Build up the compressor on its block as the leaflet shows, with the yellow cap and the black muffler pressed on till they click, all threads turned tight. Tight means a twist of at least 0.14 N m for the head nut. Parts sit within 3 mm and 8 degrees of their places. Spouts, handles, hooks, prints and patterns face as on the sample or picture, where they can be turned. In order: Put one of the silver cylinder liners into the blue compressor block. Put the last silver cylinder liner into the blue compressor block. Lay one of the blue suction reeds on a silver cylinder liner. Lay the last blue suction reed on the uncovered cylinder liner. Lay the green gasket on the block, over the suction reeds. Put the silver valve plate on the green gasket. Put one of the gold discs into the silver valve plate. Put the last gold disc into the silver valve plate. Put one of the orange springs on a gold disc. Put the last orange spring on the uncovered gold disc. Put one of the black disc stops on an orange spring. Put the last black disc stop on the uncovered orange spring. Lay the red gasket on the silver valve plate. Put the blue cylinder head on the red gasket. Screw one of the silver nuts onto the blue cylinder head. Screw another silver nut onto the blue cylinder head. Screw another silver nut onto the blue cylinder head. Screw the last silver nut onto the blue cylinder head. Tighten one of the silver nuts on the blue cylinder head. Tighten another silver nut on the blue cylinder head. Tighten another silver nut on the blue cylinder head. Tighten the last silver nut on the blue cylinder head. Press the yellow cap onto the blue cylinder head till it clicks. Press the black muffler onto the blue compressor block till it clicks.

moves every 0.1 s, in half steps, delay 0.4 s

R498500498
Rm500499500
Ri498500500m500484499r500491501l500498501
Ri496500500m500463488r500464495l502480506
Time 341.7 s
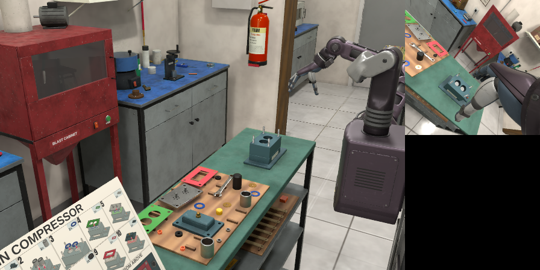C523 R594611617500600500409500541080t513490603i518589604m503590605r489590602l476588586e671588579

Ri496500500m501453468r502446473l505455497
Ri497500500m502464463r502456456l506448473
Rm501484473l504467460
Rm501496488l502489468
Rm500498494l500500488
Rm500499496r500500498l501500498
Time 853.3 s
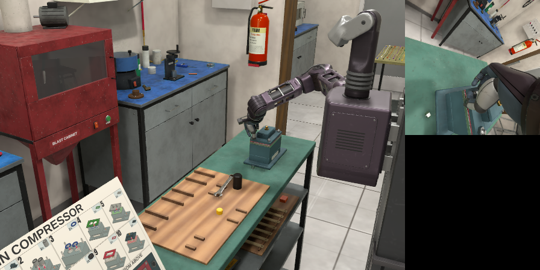C523 R550667633518598504474501597006t515526591i515553592m505536563r492534555l482533550e613598618

R505500520i500498499
R491502521i500499499m500501503
R477504512
R470504500m500501503
R473500486m500500501
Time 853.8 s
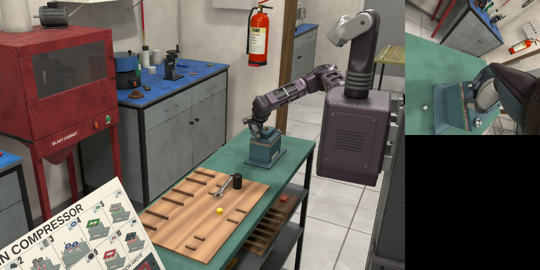C523 R554666634518598504473501596006t514526591i515553592m505536560r492534555l482533550e617598618

R483498479t503502499m500500499
R501500478m500500499
R517498481
R527498488
R530498498
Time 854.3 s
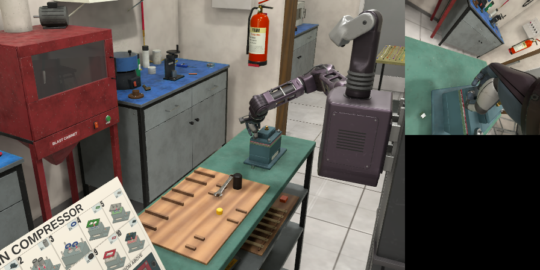C523 R550667635518598504474501597007t514525591i515553591m505537563r492534555l482533550e612598618

R524500506
R515498515
R505500520
R493502520i500499500m500500502
R479504511m500500503
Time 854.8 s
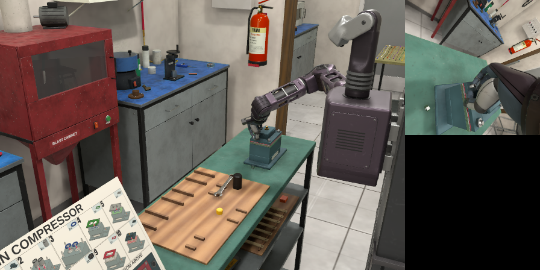C523 R554667633517598504474501597008t515526590i514555592m505537562r492534555l482533550e615598618

R470504500
R473500486t500501500
R483498479t501503499m500501500
R501498478
R517498481t500501500
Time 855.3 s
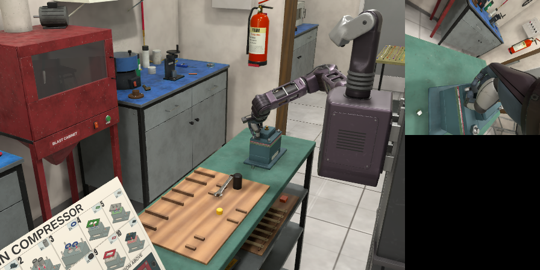C523 R553667637518598504474501597008t514524591i515553592m505536563r492534555l482533550e613598618

R527498488
R532498498
R525500508
R515500515
R505502520m500500501
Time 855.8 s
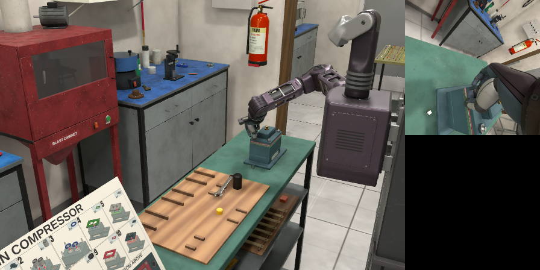C523 R552667633518598504474501597006t515526590i515553592m505537563r492534555l482533550e614598618

R493502520
R481504511
R472502500m500500502
R473500486
R481498479
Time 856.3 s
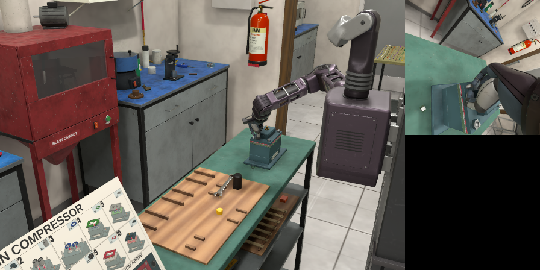C523 R554667635518598504474501596006t515526591i515553592m505536560r492534555l482533550e616598618

R501500478t501502499
R517498481
R527498488m500500499
R530498498
R524500506
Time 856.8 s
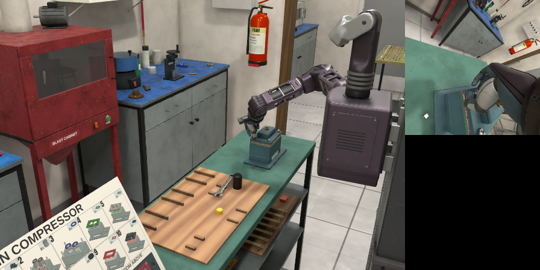C523 R550667634518598504474501597006t514526591i515553592m505536563r492534555l482533550e612598618

R515500515
R513500515
Rm500501502
hold
Rm499501503
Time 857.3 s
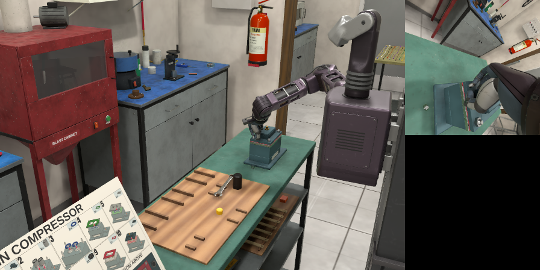C523 R554667633518598504473501596006t515526590i515554592m505536561r492534555l482533550e616599618

Rm499501504
R498506500
R488506507m500501505
R479506509
R472506504m500501505
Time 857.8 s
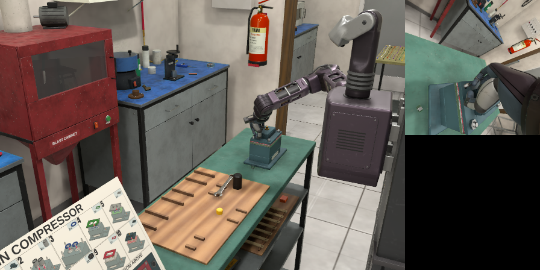C523 R556666635518598504474500597005t515526590i515553592m505536559r492534555l482533550e618598618

R471502492m500500501
R479498483m500500499
R491498481
R509500479m500500498
R523498482
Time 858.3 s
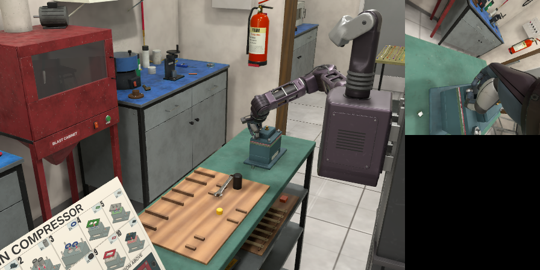C523 R552668636518598504474501597008t513524591i515553592m505537564r492534555l482533550e613599618

R530498492
R528498502
R519500511
R509500517
R499500520
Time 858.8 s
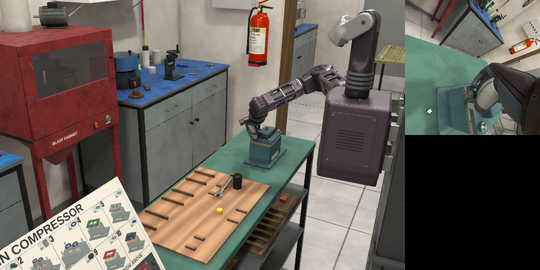C523 R552667633517598504474501597007t515526590i515554592m505537562r492534555l482533550e615598618

R487502517m500500502
R476504506m500500503
R472500494
R477498484
R489498479
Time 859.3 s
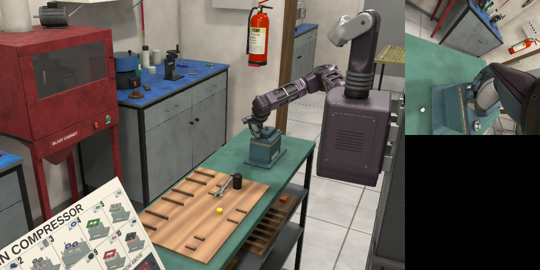C523 R554667636518598504474501596006t515526590i515553592m505537561r492534555l482533550e615599618

R508500477
R523498482
R530498492m500500499
R528498504
R521500513
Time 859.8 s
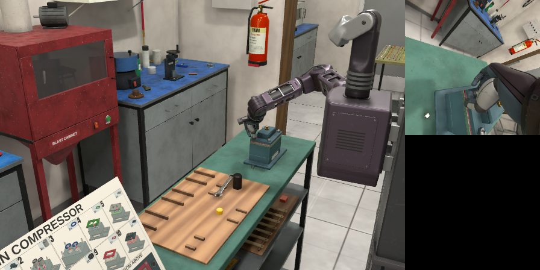C523 R550668634518598504474501596006t514526591i515553592m505536563r492534555l482533550e612599618

R509500517
R499500520m500501502
R487502517
R476504506
R471500492
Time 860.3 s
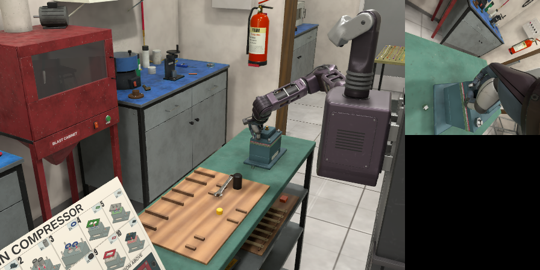C523 R554667634518598504473501596006t515526590i515553592m505536560r492534555l482533550e616599618

R477498482
R489498479
R509500479
R523498484
R530498492
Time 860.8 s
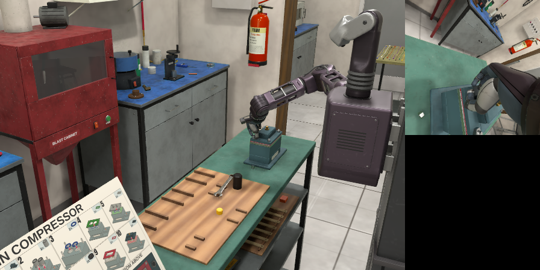C523 R551667636518598504474501597008t514524591i515553592m505537563r492534555l482533550e612599618

R528498502
R521500511
R509500517
R497500520
R487502519
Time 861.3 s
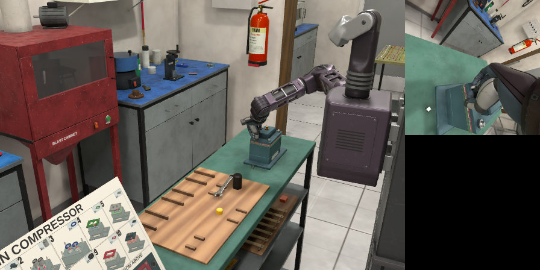C523 R553667633517598504474501596007t515526590i514555592m505537563r492534555l482533550e614599618

R478502507
R473498492
R477498482
R487500479
R509500479
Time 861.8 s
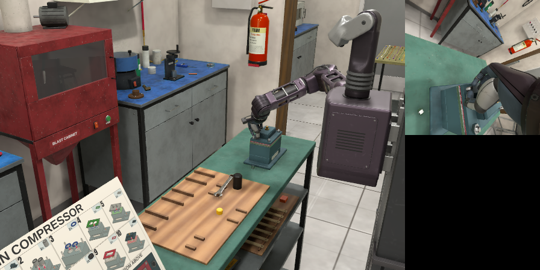C523 R553668637518598504474501597007t514525591i515553591m505537563r492534555l482533550e614599618

R523498482
R532498492
R528498502
R519500513
R507500518
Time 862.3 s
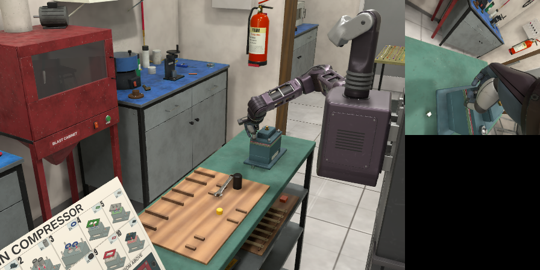C523 R551668633518598504474501597006t515526590i515553592m505537563r492534555l482533550e613599618

R499500520
R489502517
R478502505
R471498492
R477498484
